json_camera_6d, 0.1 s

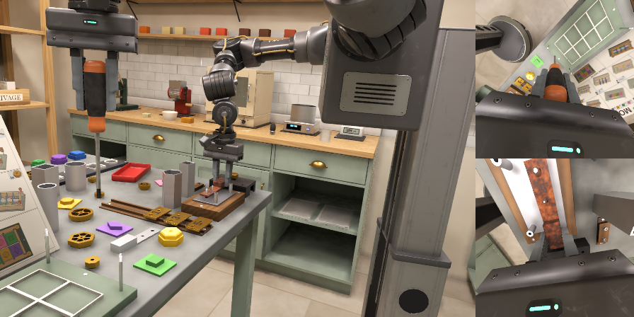R -48 69 1074, -7 97 24, -91 -16 38, 28. L -204 -81 513, -7 97 24, -98 -2 -18, 29. Base. Camera 388, 7 -97 -24
{"right": {"position": [-0.048, 0.069, 1.074], "rotation": [-0.404, 0.197, -0.894, -0.913, -0.157, 0.378], "gripper": 0.028}, "left": {"position": [-0.204, -0.081, 0.513], "rotation": [0.174, 0.246, -0.954, -0.982, -0.023, -0.185], "gripper": 0.029}, "base": [0.000, 0.000, 0.000]}

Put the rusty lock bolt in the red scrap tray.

{"right": {"position": [-0.047, 0.045, 1.068], "rotation": [-0.404, 0.195, -0.894, -0.912, -0.160, 0.377], "gripper": 0.000}, "left": {"position": [-0.203, -0.081, 0.513], "rotation": [0.174, 0.246, -0.954, -0.982, -0.024, -0.185], "gripper": 0.000}, "base": [0.000, 0.000, 0.000]}
